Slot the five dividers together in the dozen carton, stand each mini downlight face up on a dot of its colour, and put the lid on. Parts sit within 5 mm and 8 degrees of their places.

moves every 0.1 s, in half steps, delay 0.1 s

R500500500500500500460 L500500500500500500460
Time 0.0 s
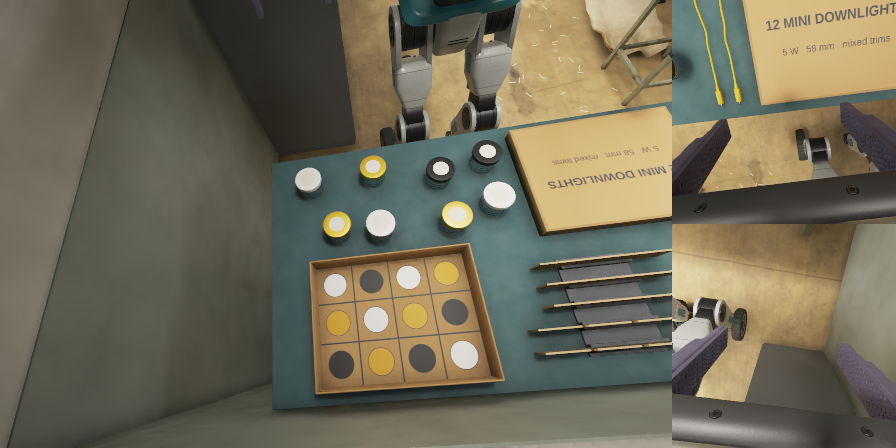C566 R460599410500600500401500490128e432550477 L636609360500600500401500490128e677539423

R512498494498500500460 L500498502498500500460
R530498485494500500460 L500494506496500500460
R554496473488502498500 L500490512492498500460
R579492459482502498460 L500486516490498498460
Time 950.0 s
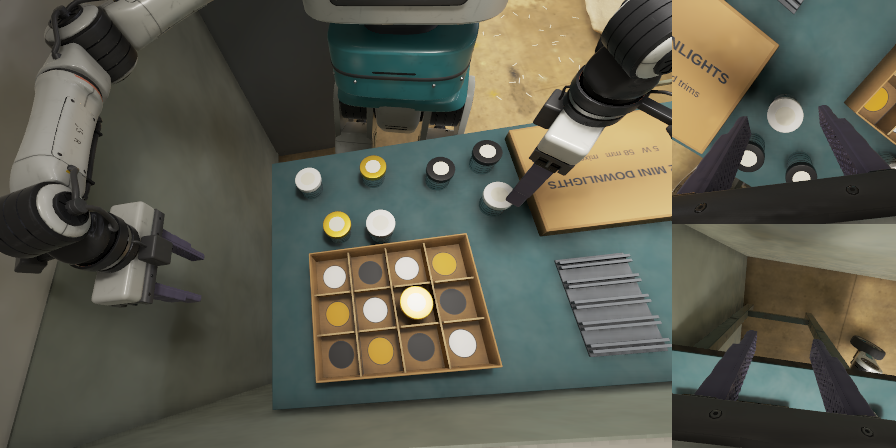C566 R416625279500600500491500600063e398566352 L561622315500600500437500423080e632549335

L526424480e508482520
L518444486
L512464490
L506482494
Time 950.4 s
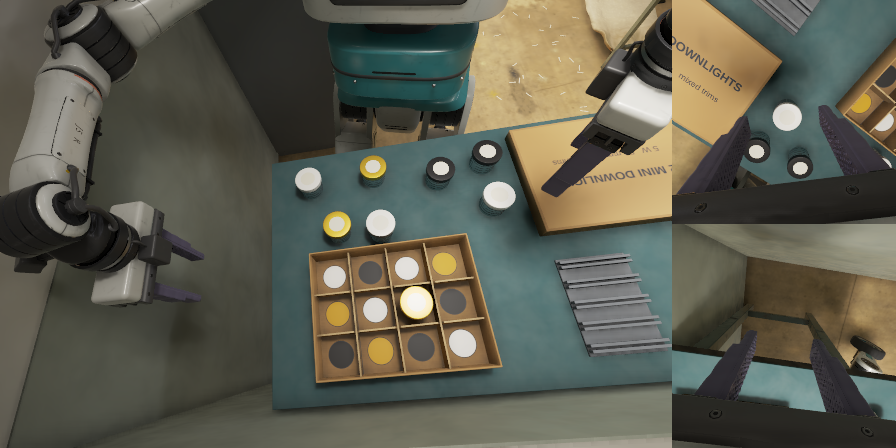C566 R416625279500600500491500600063e398566352 L566607311500600500437500423080e635547340

hold
hold
hold
L494516506
L486534512
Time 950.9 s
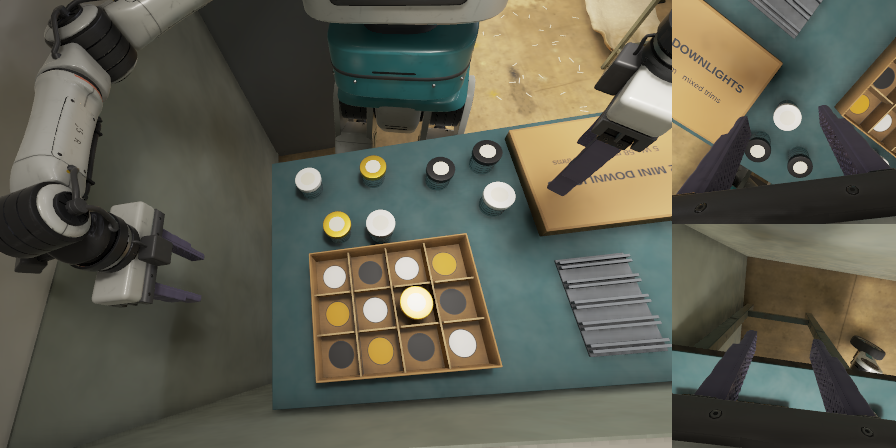C566 R416625279500600500491500600063e398566352 L566606310500600500437500423080e635546340

L478554518
L470570525
L466586529e482504472
L466592529
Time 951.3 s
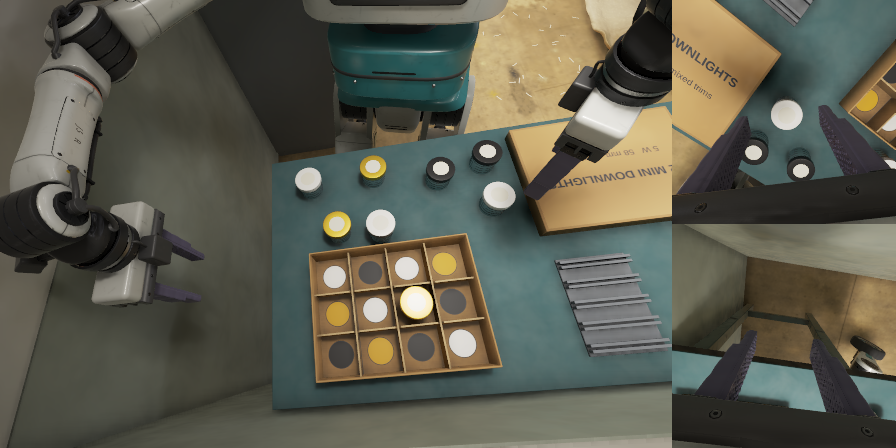C566 R416625279500600500491500600063e398566352 L562617314500600500437500423080e633548337

L472584524
L478574518
L488556510
L494538504
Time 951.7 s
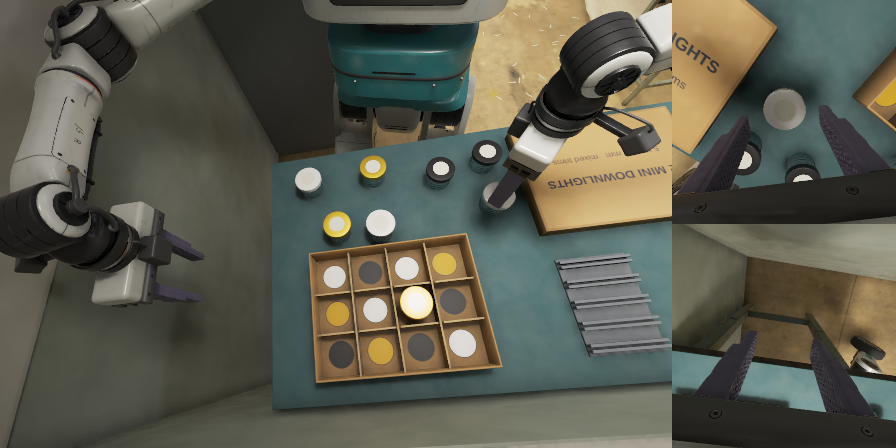C566 R416625279500600500491500600063e398566352 L556636319501600500437501423080e627550329

L498520502
hold
L500500500
hold
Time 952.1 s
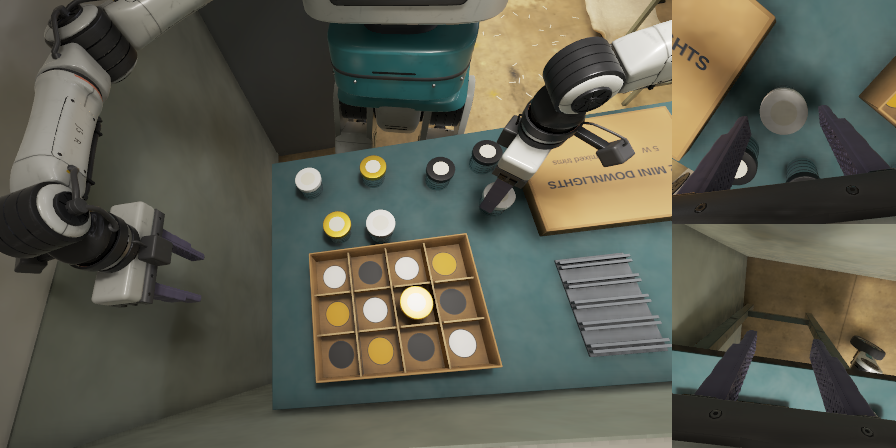C566 R416625279500600500491500600063e398566352 L555641320500600500437500423080e626552327

L500498498
L506484494
L512468490e514486520
L518448486
L522430482
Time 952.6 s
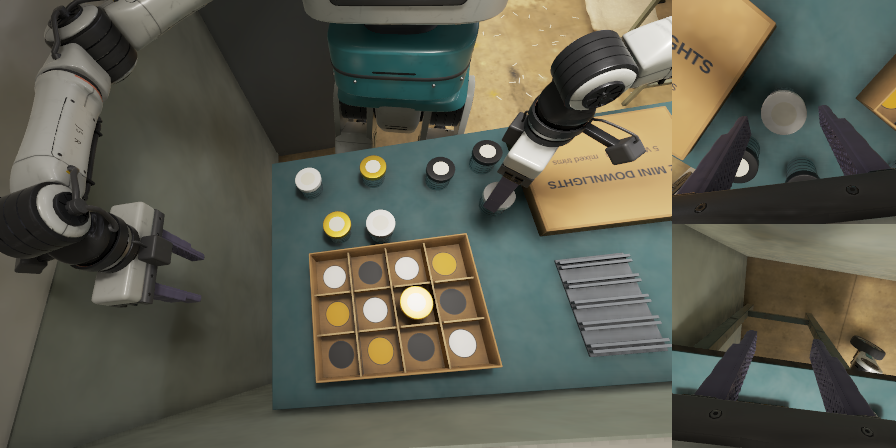C566 R416625279500600500491500600063e398566352 L556637319500600500437500423080e628551329

L528414478
L532406473
L530412475
L526424480e508484520
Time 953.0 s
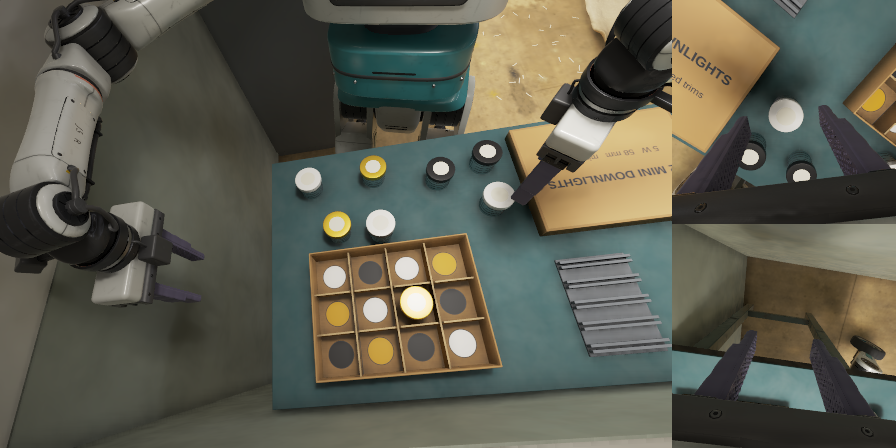C566 R416625279500600500491500600063e398566351 L562619314500600500437500423080e634549337

L518444484
L512464490
L506484496
L502494498
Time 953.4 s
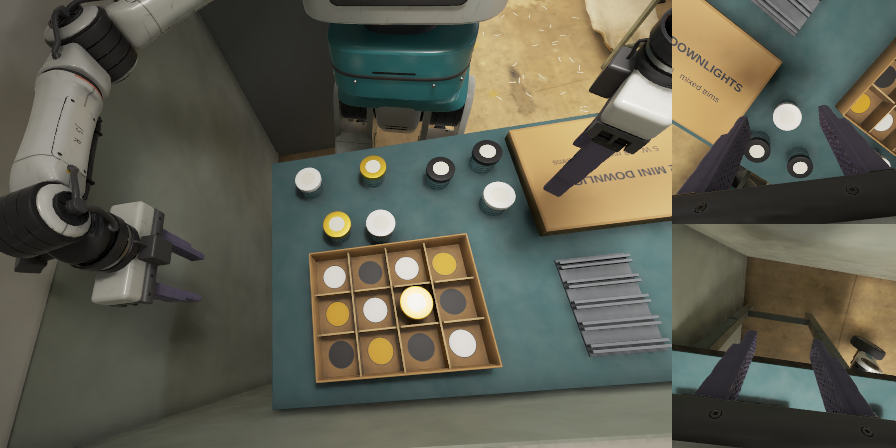C566 R416625279500600500491500600063e398566352 L566606311500600500437500423080e635546340

hold
hold
L494516504
L486534510
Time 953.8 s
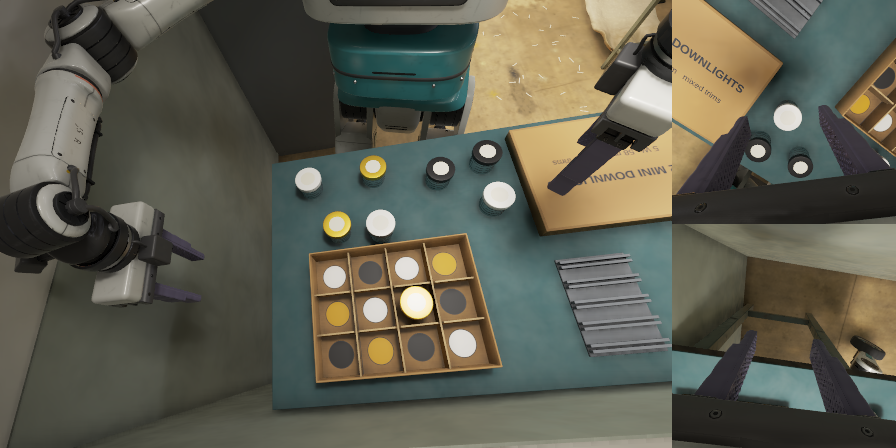C566 R416625279500600500491500600063e398566351 L566606310500600500437500423080e635546340

L478554518500502500500
L470570525
L466586529e482504472
L466592529e477504466
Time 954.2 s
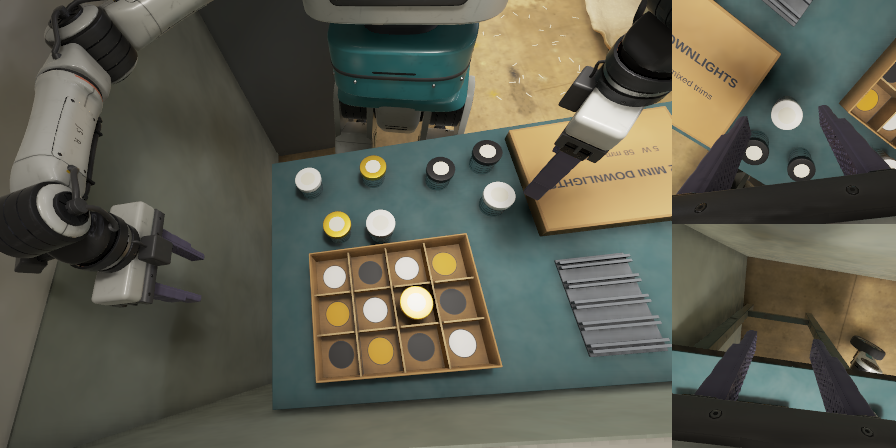C566 R416625279500600500491500600063e398566351 L562617314500600500436500423080e633548337

L470586525e477510464
L478574518e479514468
L488556510
L494538504
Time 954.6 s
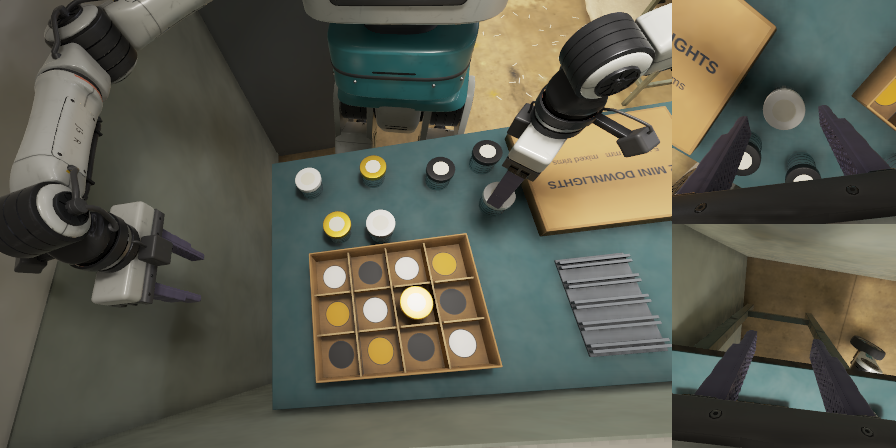C566 R416625279500600500491500600063e398566351 L556636319501600500436500423080e627549329

L498520502
L500506500
hold
hold
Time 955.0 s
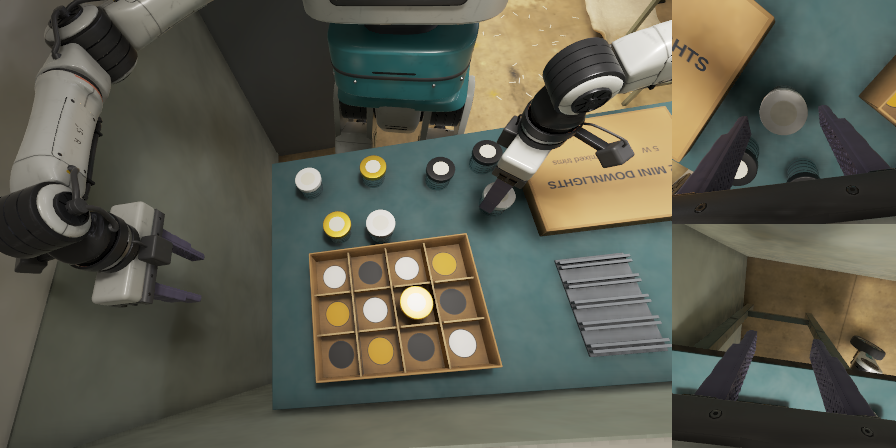C566 R416625279500600500491500600063e398566351 L555641320500600500436500423080e626551327

hold
L504484496
L510466492
L518448486
L524430480
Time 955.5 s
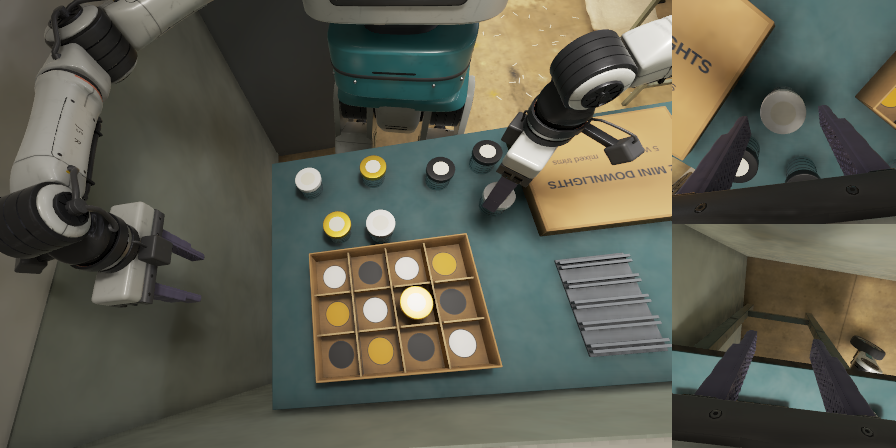C566 R416625279500600500491500600063e398566352 L556637319500600500436500423080e628550329

L530414475e527484540
L532406473e521482536
L530412475e514486528
L526426480
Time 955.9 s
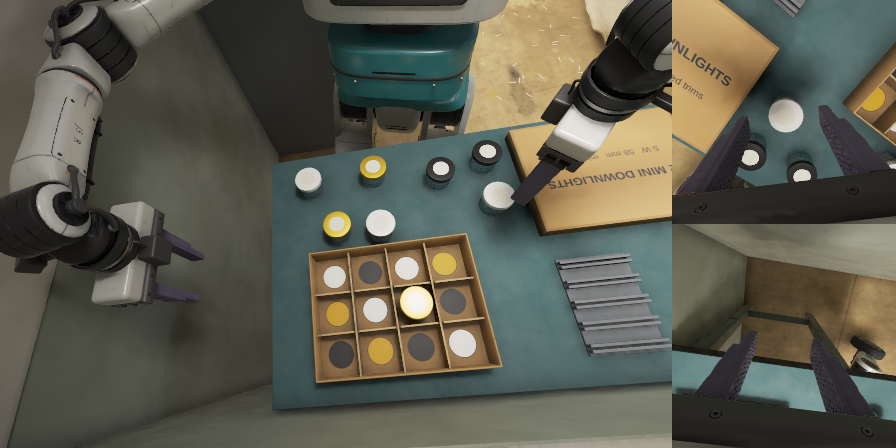C566 R416625279500600500491500600063e398566352 L562619314499600500436499423080e634548337

L518444484
L512464490
L506482496
hold
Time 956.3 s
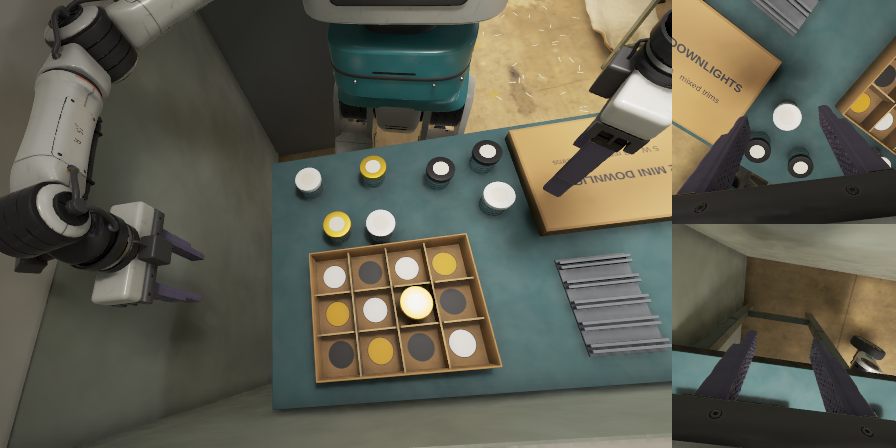C566 R416625279500600500491500600063e398566352 L566606310500600500436500423080e635546340

hold
hold
L494516504
L486534510
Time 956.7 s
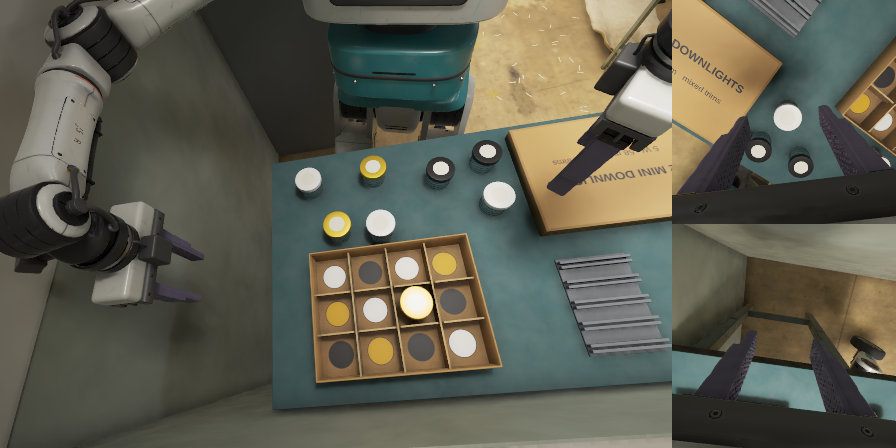C566 R416625279500600500491500600063e398566352 L566606310500600500436500423080e635546340

L478554518
L470570525
L466586529e482504472
L466592529e477504466
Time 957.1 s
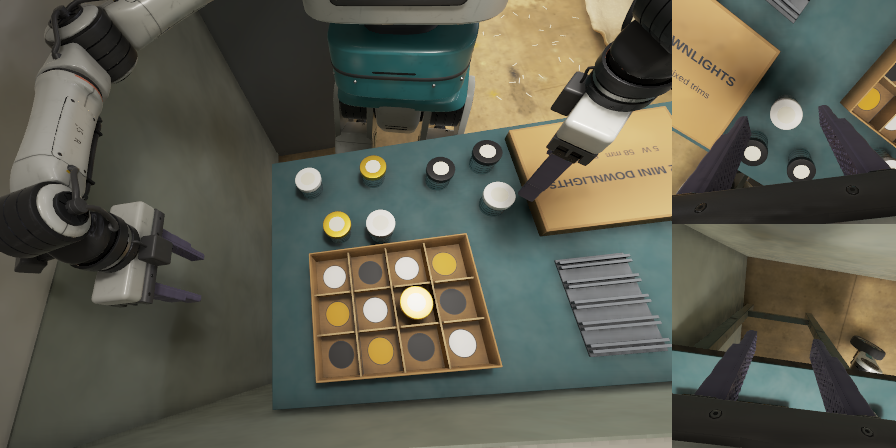C566 R416625279500600500491500600063e398566351 L561619315500600500436500423080e633547337

L472586524e475510464
L480574518e477516468
L488556510e486514478
L494538506
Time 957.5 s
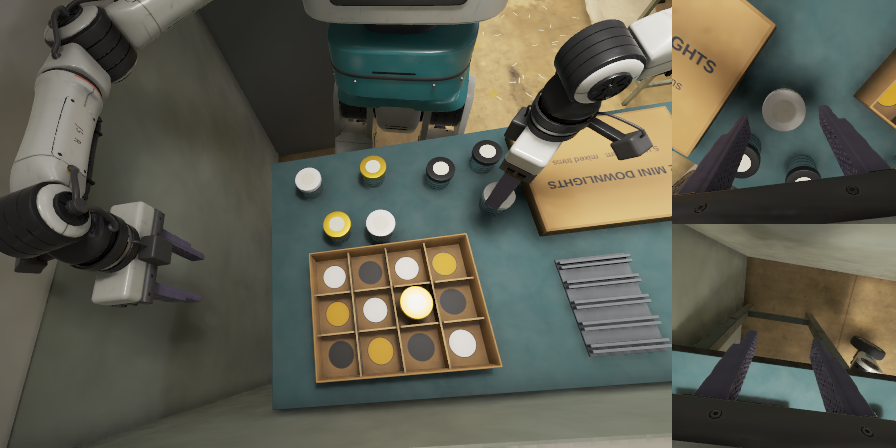C566 R416625279500600500491500600063e398566351 L555637319501600500436501423080e627549329

L498520502
hold
hold
hold
hold
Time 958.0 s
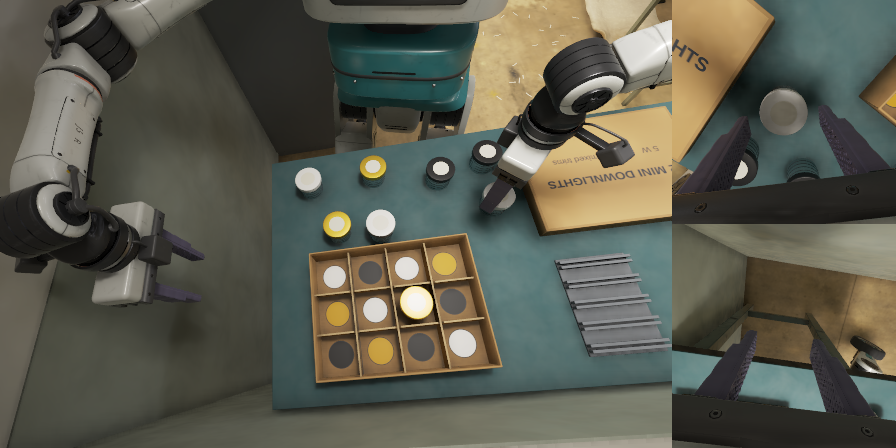C566 R416625279500600500491500600063e398566352 L555641320500600500436500423080e626551327

L504484496
L510466490
L518446486
L524430482
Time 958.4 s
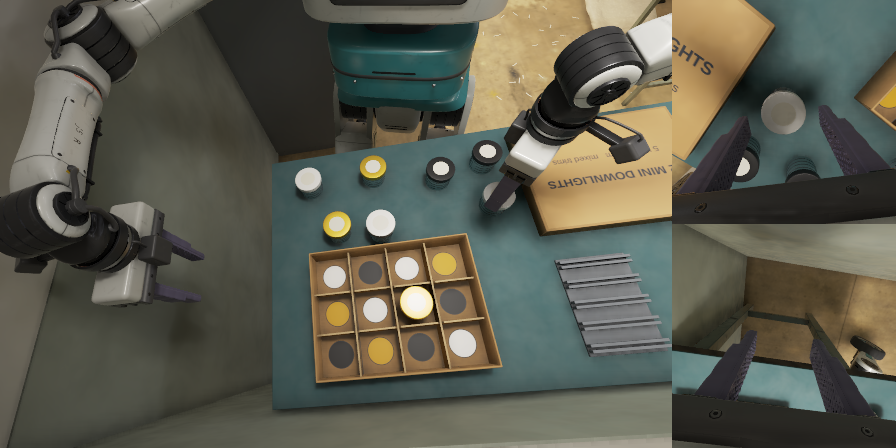C566 R416625279500600500491500600063e398566352 L556636318500600500436500423080e628550329

L528414476
L532406473e521484536
L530412475e517484530
L526426480e508488520
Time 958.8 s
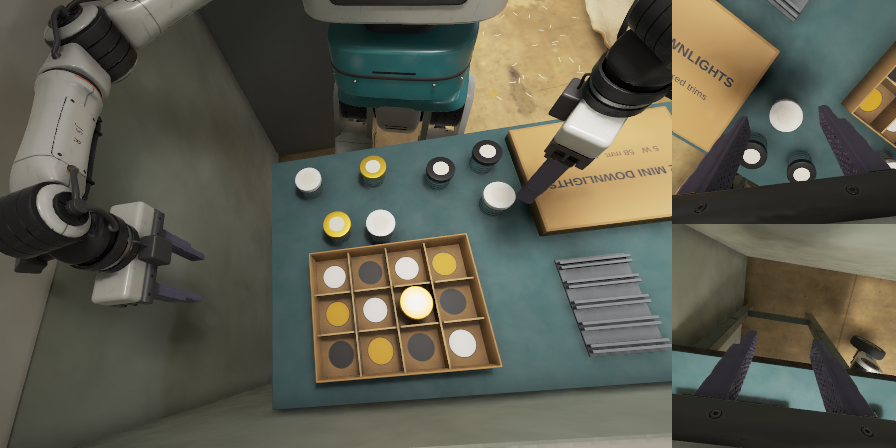C566 R416625279500600500491500600063e398566352 L563617313499600500436499423080e634548337

L520446484e502490510
L512464490
L506482494
hold
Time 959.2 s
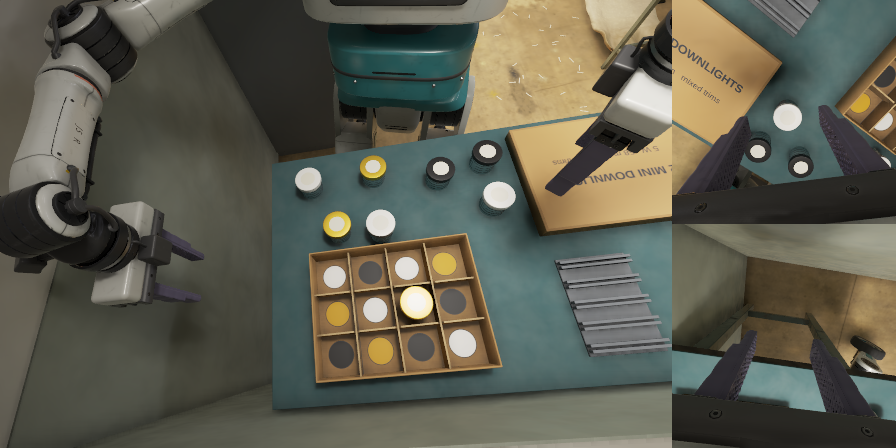C566 R416625279500600500491500600063e398566352 L566606310500600500436500423080e635546341

L500500500
hold
L498504502
L494516506
L486532510
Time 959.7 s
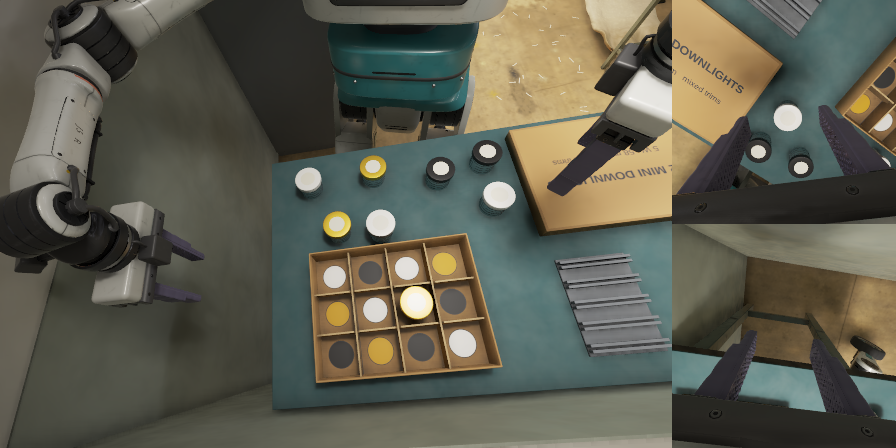C566 R416625279500600500491500600063e398566351 L566606310500600500436500423080e635546340

L478552516
L470570525
L466584529e482504472
L464592529e475504464
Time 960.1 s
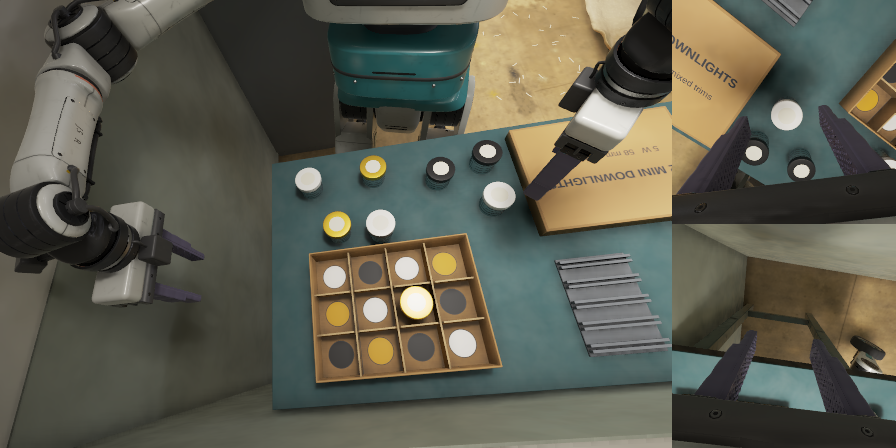C566 R416625279500600500491500600063e398566351 L562617314500600500436500423080e633547337

L470586525e477510464
L478574518e475514466
L488556510e488512478
L494538504
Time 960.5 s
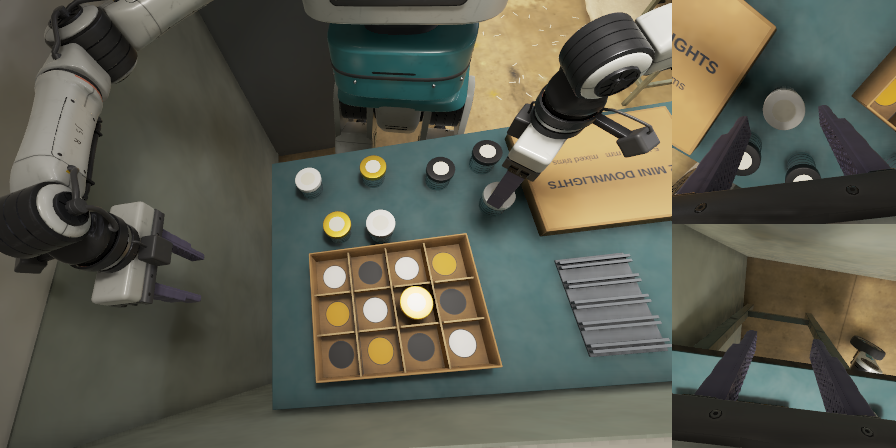C566 R416625279500600500491500600063e398566351 L555636319501600500436500423080e627548329

L498518502
L500506500
hold
hold
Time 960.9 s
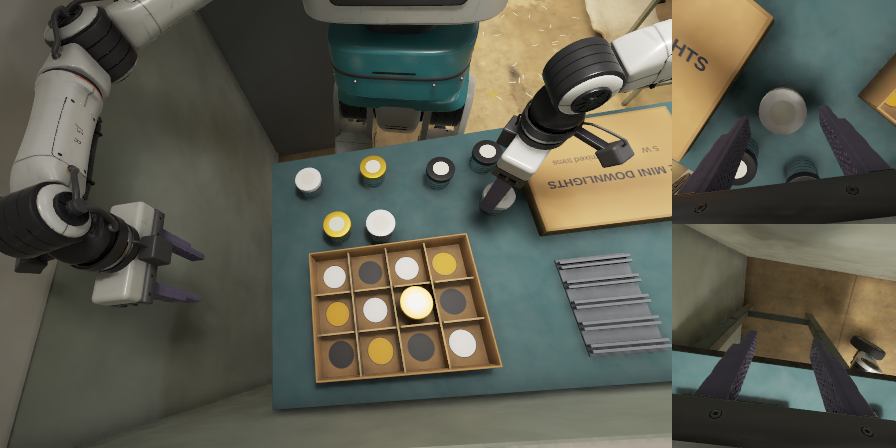C566 R416625279500600500491500600063e398566351 L555641320500600500436500423080e626550327

L506484496
L510466490
L516446484
L524430482
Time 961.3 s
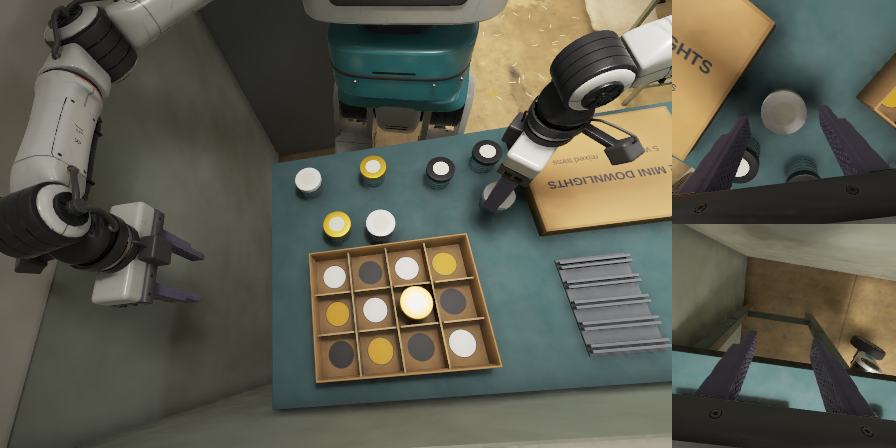C566 R416625279500600500491500600063e398566352 L556637319500600500436500423080e628550329

L530414477
L532406473
L530412475e514486528
L526424480e506482520
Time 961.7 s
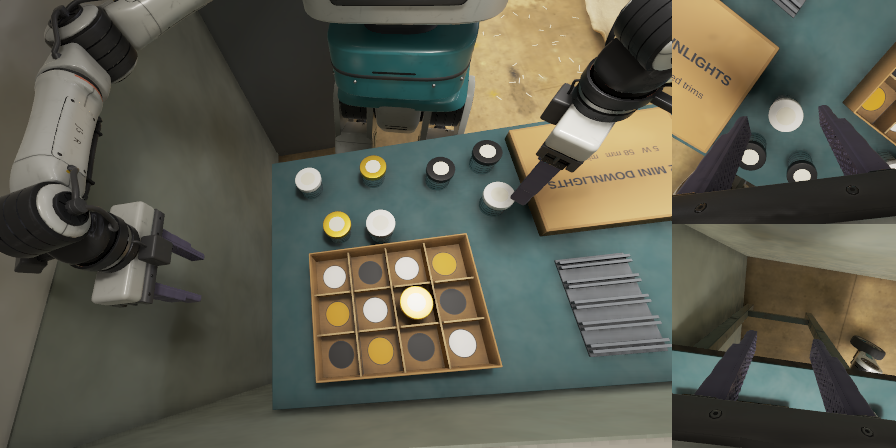C566 R416625279500600500491500600063e398566352 L562619314500600500436499423080e634548337

L518444484
L512464490
L506482494
hold
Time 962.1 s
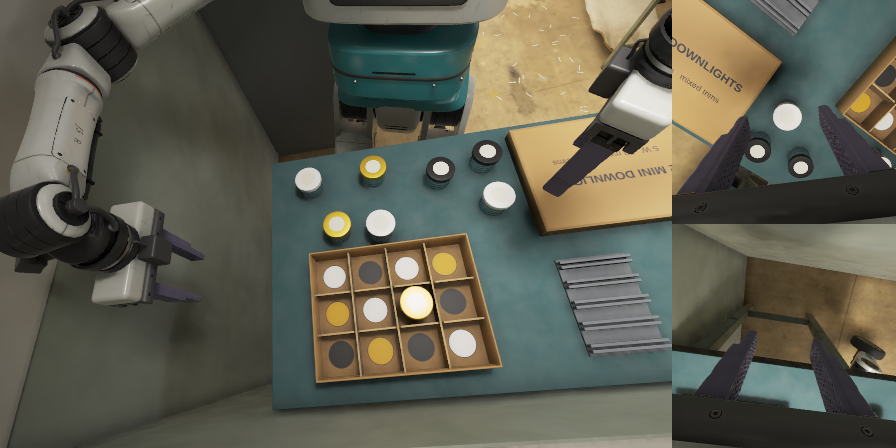C566 R416625279500600500491500600063e398566352 L566606311500600500436500423080e635546340

hold
hold
L494516506
L488534512
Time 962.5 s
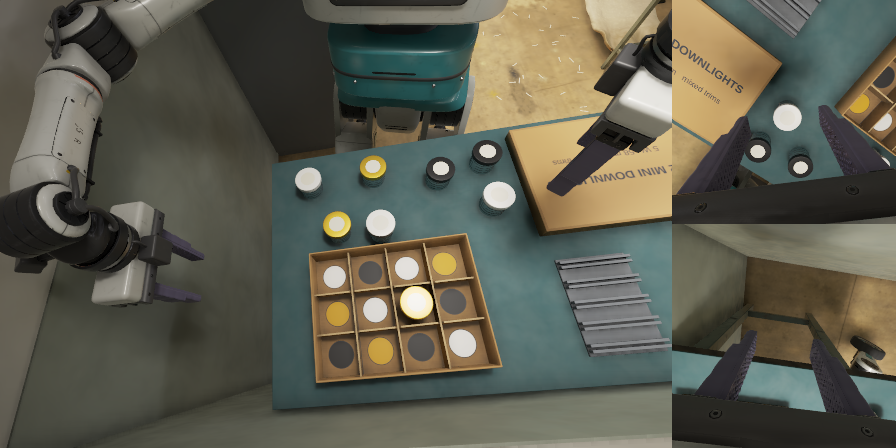C566 R416625279500600500491500600063e398566352 L566606310500600500436500423080e635545340

L478554518
L470570525
L466584529e482502472
L466590529e475500466
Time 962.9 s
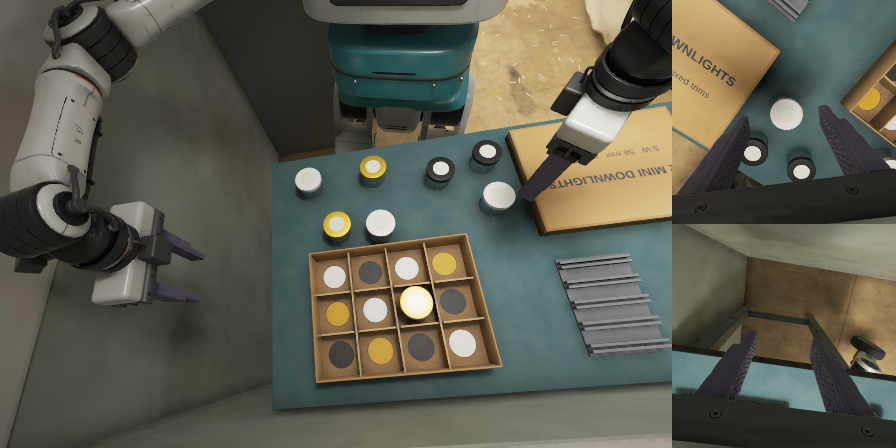C566 R416625279500600500491500600063e398566351 L561619315501600500436500423080e633547337

L470586525
L478574518
L488556510
L494538504
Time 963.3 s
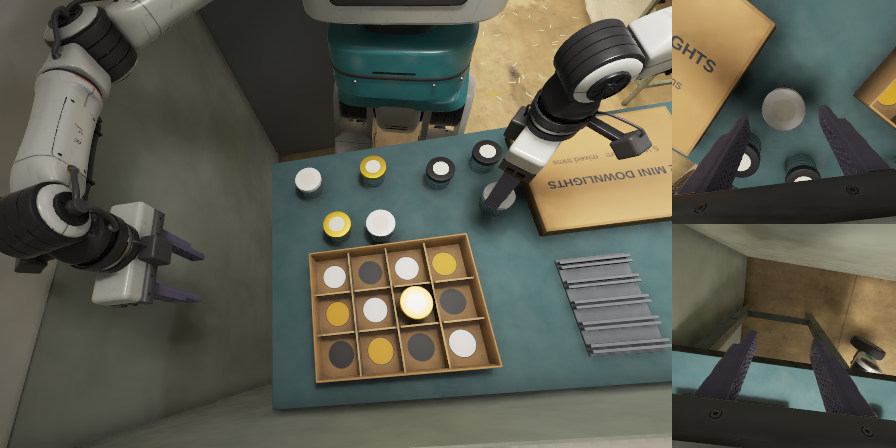C566 R416625279500600500491500600063e398566351 L555637320501600500436500423080e627548329

L498520500
hold
hold
hold
L506484496
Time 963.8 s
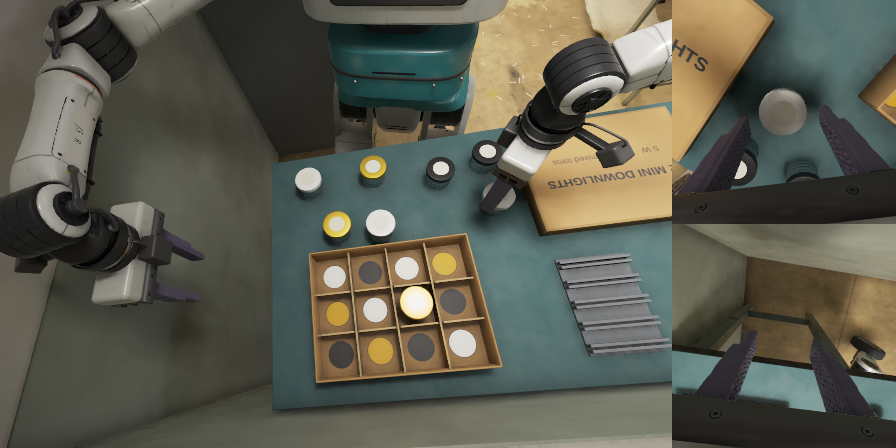C566 R416625279500600500491500600063e398566351 L555641320500600500436500423080e626550327

L512466492
L516446486
L522430480
L530414475
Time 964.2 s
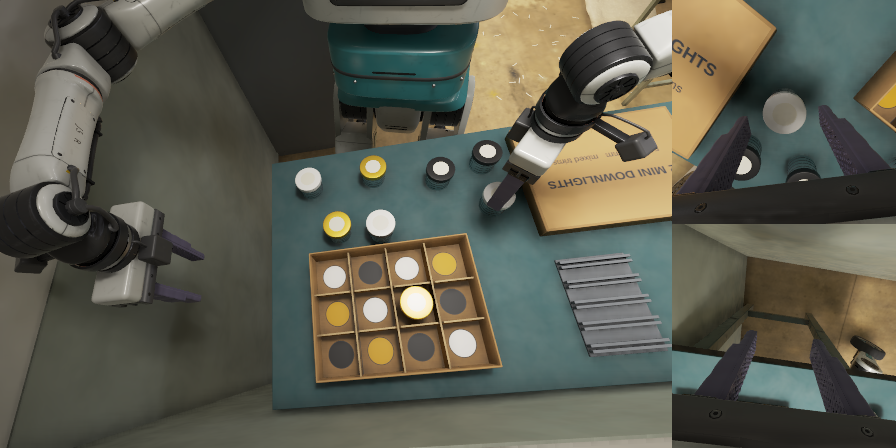C566 R416625279500600500491500600063e398566352 L557634318500600500436500423080e629549331

L532406473
L530412475
L526426480
L518446486
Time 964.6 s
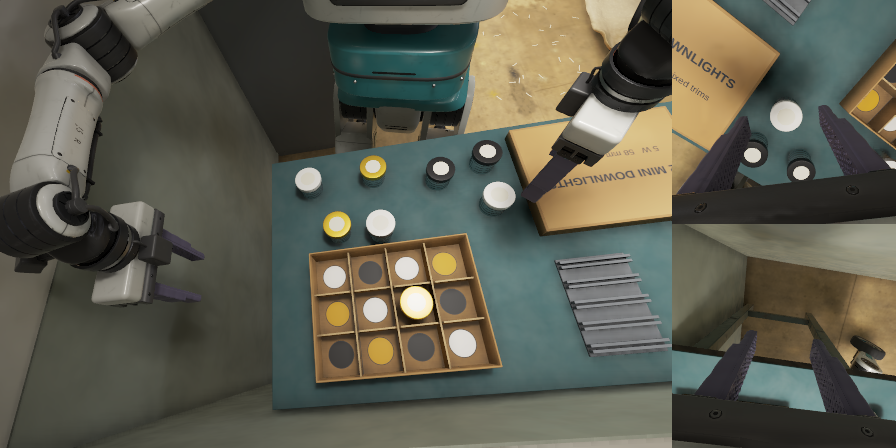C566 R416625279500600500491500600063e398566352 L563615313499600500436499423080e634548339

L512464490
L506482494
hold
hold
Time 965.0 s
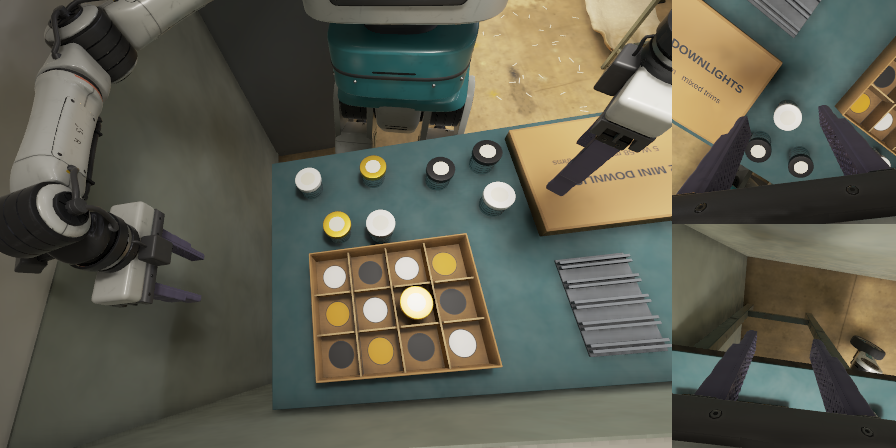C566 R416625279500600500491500600063e398566352 L566606310500600500436500423080e635547340

L500500500
L500502500
L494514506
L486532512
L478552518e492500488
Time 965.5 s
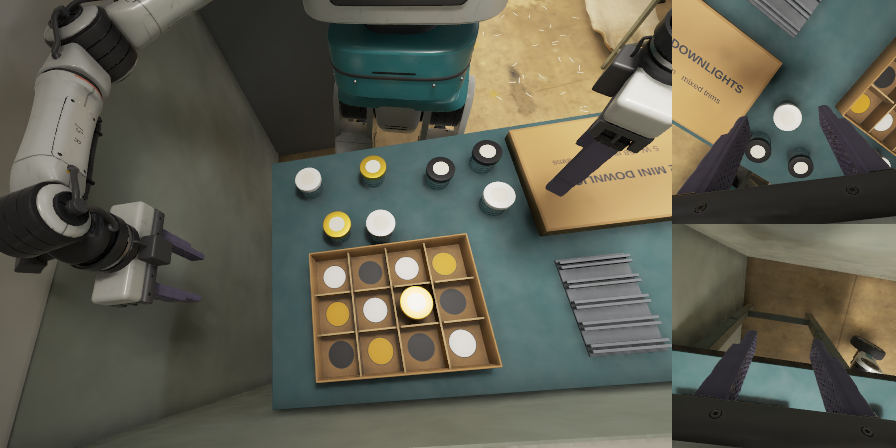C566 R416625279500600500491500600063e398566352 L566607311500600500436500423080e635547340

L470570525e490500482
L466584529e482506472
L466592529e477510464
L472586524e475512464
